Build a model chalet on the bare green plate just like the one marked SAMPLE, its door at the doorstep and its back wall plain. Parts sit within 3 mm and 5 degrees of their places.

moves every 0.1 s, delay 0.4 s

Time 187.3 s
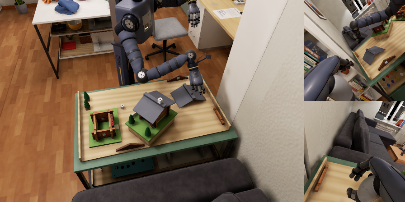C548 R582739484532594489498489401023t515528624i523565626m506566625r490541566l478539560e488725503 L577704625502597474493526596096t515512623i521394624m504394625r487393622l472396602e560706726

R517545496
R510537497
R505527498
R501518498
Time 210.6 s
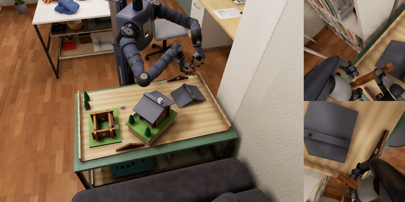C548 R575751546590543497457590506018t515530624i523563625m506563625r490543556l478542551e489725495 L581749560458589483409460512026t515474624i524433625m507432625r490460566l478461560e585719650

Lt500496500i500505500m500505500
Lt500496500m500505500
Lt500496500i500501500
Lt500496499i499502499m500502499l501500499
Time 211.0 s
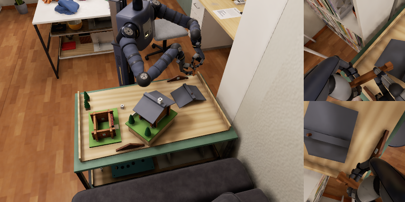C548 R575751546590543497457590506018t515530624i523563625m506563625r490543556l478542551e489725495 L580750560458589483409460512014t515469624i524439625m506439625r490460566l478461560e585720650

Lt501490496i499505498m499504497r500500497l501500498
Lt501484494i498508497m499507496l501500497
Lt501484494r500500497
Li499509497m500508497r500500497l501500497
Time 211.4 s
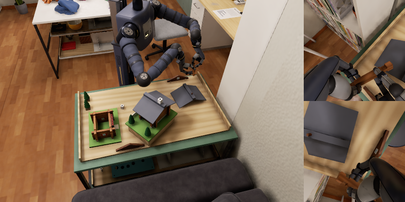C548 R575751546590543497457590506018t515530624i523563625m506563625r490543556l478542551e489725495 L580750560458589483409460512009t515467625i524442626m507442626r490460566l478461560e585720650

Lr500500497
Rt502516495i499490497 Lr500500497l500500498
Rt501508498i500495499m500496499 Li498508497r500500497l500500498
Rt500499500i500501500m500501500
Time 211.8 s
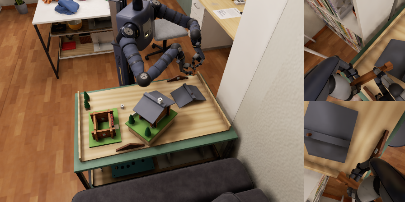C548 R575751546590543497457590506018t515530624i523563625m506563625r490543556l478542551e489725495 L580750560458589483409460512007t515465624i523443625m506443625r490460563l479461557e585720650

Rt500498500i500502500m500502500 Lr500499497l500499498
Rt500498500i499503500m500503500
Rt500497500i500504500m500504500
Rt500496500i500505500m500504500r500499502l500499502 Lr499499499l500499499
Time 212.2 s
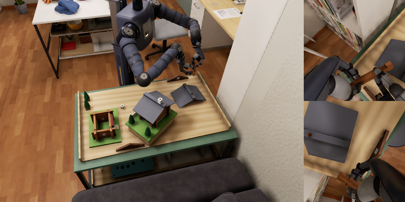C548 R575751546590543497457590506019t515529624i524563626m506564625r490543556l478542551e489725495 L580750560458589483409460512007t515465624i524443625m507443625r491460560l479461554e585720650

Rt500497500r500499504l500499503
Rr500497505l501498506
Rr500499506l500499504 Lr500499499l500499499
Rl500500503
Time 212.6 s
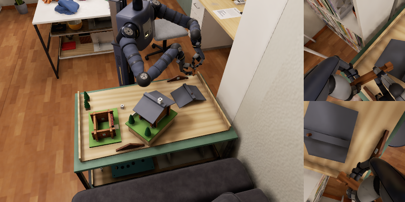C548 R575751546590543497457590506025t515527624i523566626m506567625r490543556l478542551e489725495 L580750560458589483409460512007t515465624i524443625m507443625r491459557l479460552e585720650

R498499500r500500504l500500502
R494497500
R489494500
R483492500r500500501l500500501
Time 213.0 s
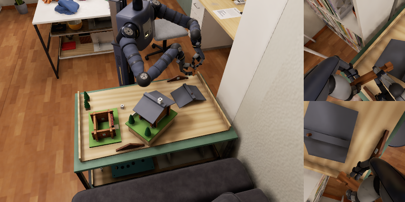C548 R575751546590543497457590506031t514524624i524570626m506569625r490540562l478540556e489725495 L580750560458589483409460512007t515465624i524443625m507443625r490458556l478459551e585720650

R478490500
R474488501
R476488501l501499501
R480490500
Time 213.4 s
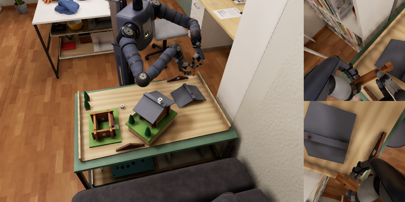C548 R571750546590543497458590506031t514524624i524570626m506569625r490540565l478540558e488724494 L580750560458589483409460512007t515465624i524443625m507443625r490458556l478458551e585720650

R488494501
hold
R500500500
R500500500
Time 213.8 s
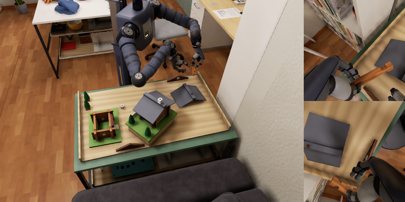C548 R562745546590543497458590506031t514524624i524570626m506569625r490540566l478540559e482722491 L580750560458589483409460512007t515465624i524443625m507443625r490458556l478458551e585720650

hold
R500498500 L500498500
R500494500e500495500 L500494500e501492501
R500488500e500488500 L500488500e501486501
R500482501e500483500 L500482501e500482500
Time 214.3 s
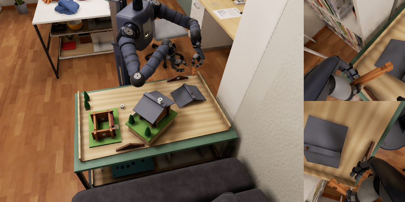C548 R559744546590543497457590506031t514524624i524570626m506569625r490540566l479539559e481721490 L580750560458589483409460512007t515465624i524443625m507443625r490458556l478458551e585720650

R500477501e501479500 L499477501e500479500
R500473500e501476500 L499473500e501476499
R500474500e501476499 L500474500e501476499
R500479500e500479500 L500479500e500479500
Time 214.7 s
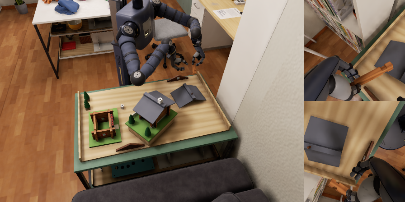C548 R559740546590543497457590506031t514524624i524570626m506569625r490540566l479539559e481718490 L580747560458589483409460512007t515465624i524443625m507443625r490458556l478458551e585716650

R500480500e499480500 L500479500e500479500
R500478500e500479500 L500478500e500479500
R500479500e500479500 L500479500e500480500
R500480501e500480500 L500480500e500480500
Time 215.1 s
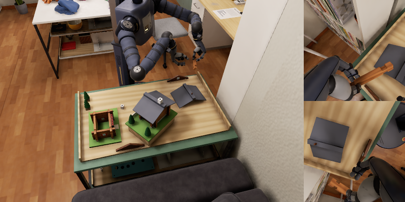C548 R559729546590543497458590506031t514524624i524570626m506569625r490540566l479539559e481708490 L580736560458589483409460512007t515465624i524443625m507443625r490458556l478458551e585707650

R500480500e499479500 L500479500e500479500
R499478500e500478500 L500478500e500478500
R499480500e499479500 L500480501e500479501
R500478500e500479500 L500479501e500479500
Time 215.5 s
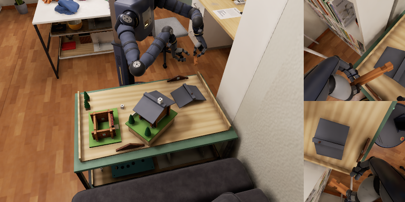C548 R559720546590543497457590506031t514524624i524570626m506569625r490540566l479539559e481699490 L580727560458589483409460512007t515465624i524443625m507443625r490458556l478458551e585698649

R500478500e500479500 L500478500e500479500
R500479501e500479500 L499478500e500479500
R500480501e500479500 L500479500e500479500
R500481500e499480500 L500482500e500480501
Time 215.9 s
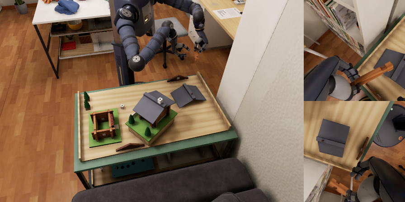C548 R559711546590543497457590506031t514524624i524570626m506569625r490540566l479539559e481690490 L580718560458589483409460512007t515465624i524443625m507443625r490458556l478458551e585688650

R500485500e497482500 L500486500e499482501
R500492500 L500492500e499490500
Le500497501
hold
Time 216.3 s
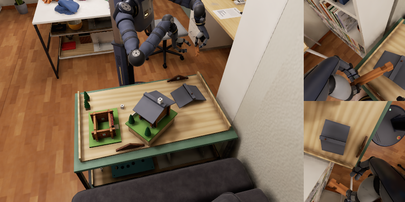C548 R559702546590543497458590506031t514524624i524570626m506569625r490540566l479539559e481681490 L580708560458589483409460512007t515465624i524443625m507443625r490458556l478458551e585679650

hold
hold
Lt502485495m499508496r500499500
R498504498t501502500i500498500
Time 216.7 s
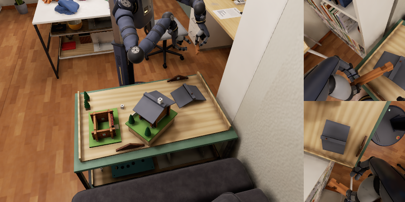C548 R559699546590543497457590506031t514524624i524570626m506569625r490540566l479539559e481676491 L580706560458589483409460512007t515465624i524443625m507443625r490458556l478458551e585675650

R496515494t501508499i500496499m500497499r500500499l500500499
R493530489t501502500i500498500m500499500r499500500l499500500
R489544485t501508498i500496499m500496499r500500499l500500499
R485554482t500499500i500500501m500501500r500500501l500500501
R483560480t500506498i500497499m500498499r500500499l501500499
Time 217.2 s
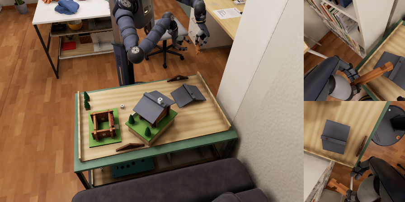C548 R559699546590543497458590506031t514524624i524570626m506569625r490540566l479539559e480676490 L580706560458589483409460512007t515465624i524443625m507443625r490458556l478458551e585674650

R482562480t499498501i500501500m500501501r500500501l500500501
R481562479t500504499i500497499m500497500r500500499l500500499
R482558480500506502500t501507498i499496499m500496499r500500497l500500497
R483550484501517505500t500497501i500501501m500500501r500500501l500500501
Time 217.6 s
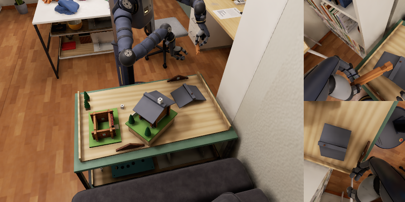C548 R555717540590543497457590506021t516531623i524566625m506566624r490540565l479539559e467680489 L580706560458589483409460512007t516465624i524443625m506443625r490457556l478458551e585674650

R485540488502526507500i500503501m500502501r500500501
R488531491503531508500l500500502 L500500501
R490525493504533508500
R491520494505533507500
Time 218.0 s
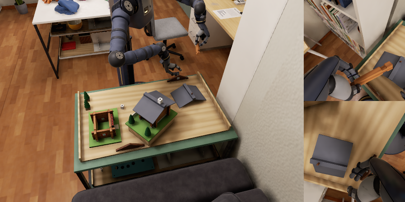C548 R547744531590543494457590508016t516533623i523563624m506565624r490540565l479539558e454683491 L580705560458589483409460512007t516465624i524443625m506443625r490457556l478458551e585674650

R491516494507532506500t500499500
R491514494508532505500
R492512494508532504500
R492510494509532503500
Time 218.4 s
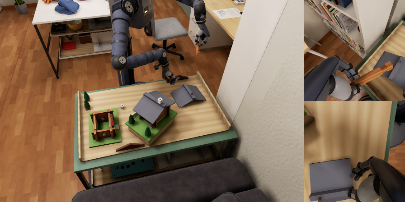C548 R541758526578552465455585527023t515528624i523566626m506567625r490540566l478539560e456693496 L580706560458589483409460512007t516465624i524443625m506443625r490457556l478458551e585674650

R491509494510532502500
R490507494510531501500
R489506494509531500500
R489505493509532499500
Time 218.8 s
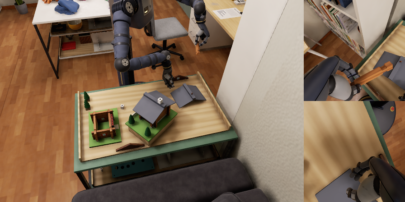C548 R536766522545564438471576558024t515527624i523566626m506567625r490540566l478539559e459699500 L580706560458589483409460512007t516465624i524443625m506443625r490457556l478458551e585674650

R489504493509532497500
R488502493509532496500
R487501493508532496500 Lt500485495
R486501493507532496500
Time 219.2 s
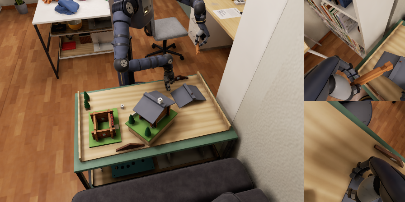C548 R530770519512574434502566575024t515527624i523566626m506567625r490540566l478539559e457701502 L580706560458589483409460512007t516465624i524443625m506443625r490457556l478458551e585674650

R485500493507532495500
R483499493506532494500
R482498493505532494500
R481497493505532494500e471490502
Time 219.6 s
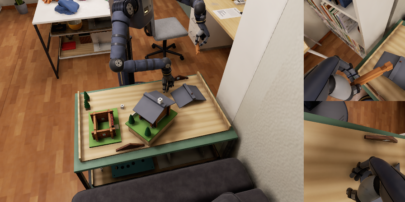C548 R524771516486582445542555572024t515527624i523566626m506567625r490540566l478539559e450701502 L580706560458589483409460512007t516465624i524443625m506443625r490457556l478458551e585674650

R480496493505532494500 L497502498500503499500
R479495493504532494500 L491506494499507498500
R478494493503532494500 L483514489498512496500
R477494494503532493500 L473524483497517496500
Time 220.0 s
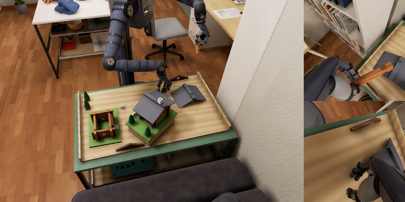C548 R516771514471589464576545548024t515527624i523566626m506567625r490540566l478539559e439697502 L580706560458589483409460512007t515465624i524443625m506443625r490457556l478458551e585674650

R476493494502532493500 L465533478496520497500
R474493494502533493500e468487513 L461539476494521497500
R474492495501533493500 L460542477493523497500
R473492496500533493500 L460545480493524497500e486522493
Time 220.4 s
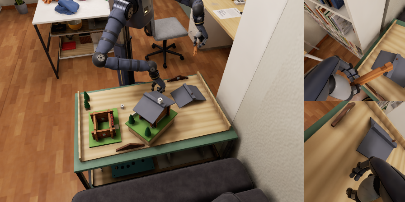C548 R507769512467593485593535509024t515527624i523566626m506567625r490540566l478539559e426691503 L576709558460590486410463522007t515465624i524443625m506443625r490457556l478458551e584676649

R473491496499532494500 L461546482493524495500e486520492
R472491496498532494500 L461547483493524492500e484520490
R471491496497533494500 L461548484493524490500e482521489
R470491496496533494500 L461549485492523489500e480521489
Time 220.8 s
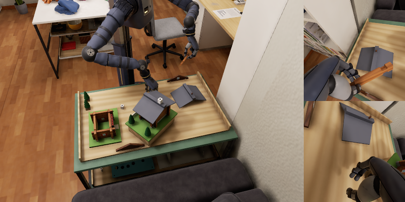C548 R497766510475597503590524464024t515527624i523566626m506567625r490540566l478539559e412684508 L560725548460591492420470552007t515465624i524443625m506443625r490457556l478458551e579685644

R470491497495533495500 L462549487492521489500e478521489
R472491498494532496500 L463548488492519490500e477521489
R475492498494529497500 L467544489492517492500
R479494499495525499500 L473537491494514495500e476521495
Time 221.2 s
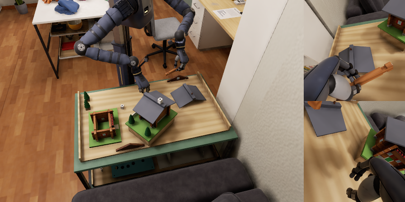C548 R486762508488599510564515425024t515527624i523566626m506567625r490540566l478539559e398687526 L544745541468595497442483580007t515465624i524443625m506443625r490457556l478458551e572694639

R484495499496520499500 L480528493495510497500e476522500
R487497499497512500500 L486520494497506499500e478520503
R491498499498506500500 L492513497498503500500e484514503
Le492507502
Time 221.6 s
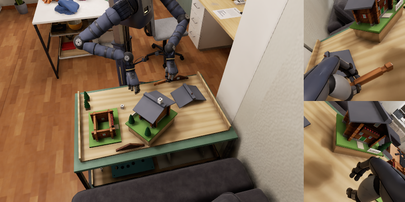C548 R474758507499600504524504403024t515527624i523566626m506567625r490540566l478539559e391693550 L528766535481598494467500594007t515465624i524443625m506443625r490457556l478458551e562702634

R499500500 L500501499
L501500500500500500500
L500500500
hold
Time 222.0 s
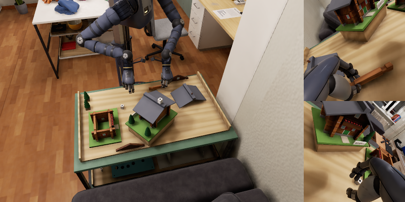C548 R468756506500600500504500400024t515527624i523566626m506567625r490540566l478539559e392695560 L522775533482598491477505597007t515465624i524443625m506443625r490457556l478458551e553710635

hold
hold
R501500501
hold
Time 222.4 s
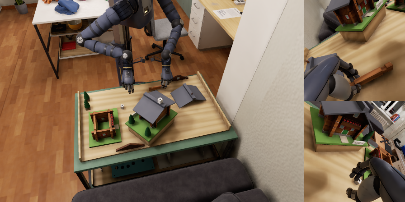C548 R467756506500600500503500400024t515527624i523566626m506567625r490540566l478539559e391695560 L522775533482598491478505597007t515465624i524443625m506443625r490457556l478458551e553710635

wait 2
L500503500501500501500
L501507499501500502500e495503500
L501508499e493506501
L500506500500500501500t501488496i499506498m499506497e493506502
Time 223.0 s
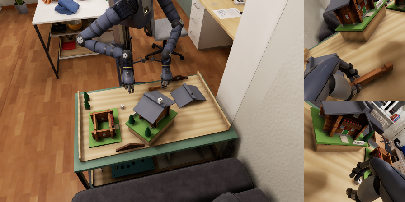C548 R468756506500600500503499400024t515527624i523566626m506567625r490540566l478539559e392695560 L522775533482598491478505597007t515465624i524443625m506443625r490457556l478458551e553710635

L500504500t500496499i500502499m500502499e495504502
L500503501t500501500i500499500m500499500
L500502500t500502500i500498500m500498500
Lt500503500i500496500m500497500
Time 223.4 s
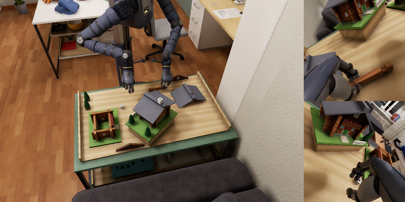C548 R468756506500600500503500400024t515527624i523566626m506567625r490540566l478539559e392695560 L522778533480598492478504597007t515465624i524443625m506443625r490457556l478458551e551712635

L500500500t500504500i500496500m500496500
Lt500506500i500493500m500493500r500501502l501502502
Lt500503500r500502506l501503503
Lt500502500r500501504l500501504
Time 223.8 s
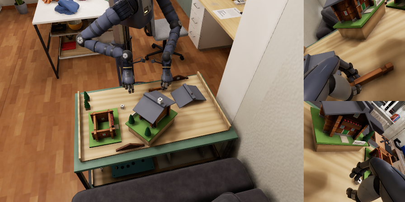C548 R468756506500600500503500400024t515527624i523566626m506567625r490540566l478539559e392695560 L522779533480598492478504597010t515467624i524442625m506442625r490457556l478458551e550713635

L501495501r500501503l500501503
L502486501r500500502l500500502
L507477506l500500502
L515473515501498499500r500500502
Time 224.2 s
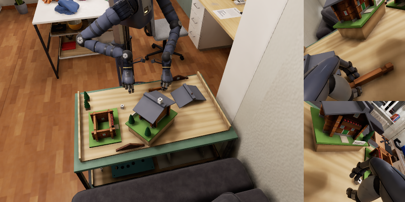C548 R468756506500600500503500400024t515527624i523566626m506567625r490540566l478539559e392695560 L522779533480598492478504597022t515472624i524435625m506435625r490458558l479460553e550713635

L523471527501496499500r500500502l500500502
L529469538501496499500r500500502
L532469547502496499500r500500502l501500502e531486544
L534470550502495499500e530483547
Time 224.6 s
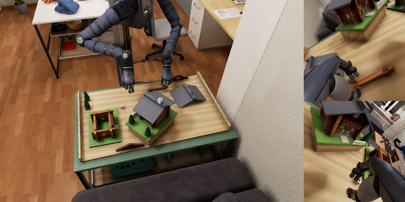C548 R468756506500600500503500400024t515527624i523566626m506567625r490540566l478539559e392695560 L523774534480598492477504597024t515473624i524434625m506434625r490459562l478461556e553712637

L534472551502494499500r500501501e525482550
L534474553503494499500r500501501l500500501e520480552
L534476554503494499500e516477553
L534478554503494498500e512475553
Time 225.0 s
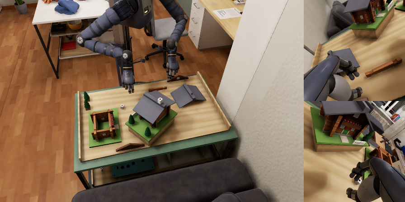C548 R468756506500600500503500400024t515527624i523566626m506567625r490540566l478539559e392695560 L535761549483598492471503596024t515473624i524434625m506434625r490459565l478461558e564708652

L534480554503493497500e507474553
L534482555503493496500e502472554
L535483555503494496500e497470554
L535485555503494495500e493468553
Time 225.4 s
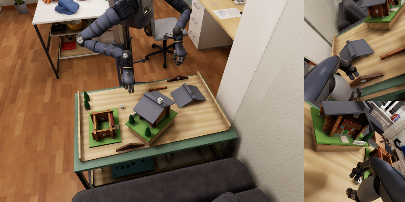C548 R468756506500600500503500400024t515527624i523566626m506567625r490540566l478539559e392695560 L550749571485599493463501593024t515473624i524434625m506434625r490460566l479461559e573700675

L534486555503494495500e488466551
L533486554503495496500e484465548
L531488549502495497500e482467541
L526491541502496498500e483472533
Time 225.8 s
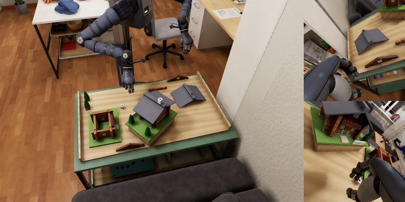C548 R468756506500600500503500400024t515527624i523566626m506567625r490540566l478539559e392695560 L565741595492600496454500589024t515473624i524434625m506434625r490460566l479461560e574688698

L520494532502497498500
L514496522501498499500
L508498513
hold
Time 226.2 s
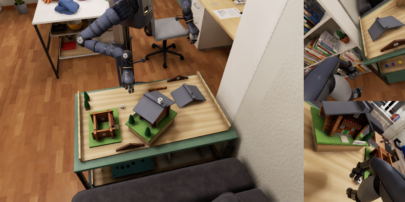C548 R468756506500600500503500400024t515527624i523566626m506567625r490540566l478539559e392696560 L580735618498600498446500584024t515473624i524434625m506434625r490460566l479461560e568673719

L500500501
hold
hold
R511500500501499501500
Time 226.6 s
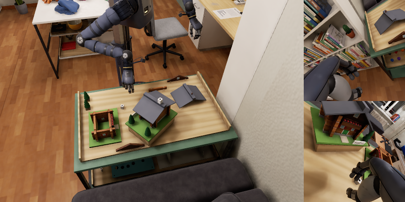C548 R468756506500600500503500400024t515527624i523566626m506567625r490540566l478539559e392695560 L587733628500600500444500583024t515473624i524434625m506434625r490460566l479461560e563666727

R524500502501498501500
R538503506504496503500
R547507512506495505500
R552512520504494504500e545537480
R552516527501493502500e543533492
